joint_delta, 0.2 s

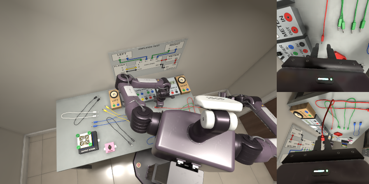R joints 51 67 -75 94 -43 31 8, 470 -185 1004, 8 81 -59, -93 -15 -33, 11. L joints 63 39 -97 100 -74 -26 -105, 380 165 883, -2 9 -100, -97 -25 0, 27. Torso joints 874. Base. Camera -132 181 2067, 43 12 -89, 28 -96 0

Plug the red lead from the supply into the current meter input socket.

R496479478426497533449489 L510477473483513506507500 B500500500
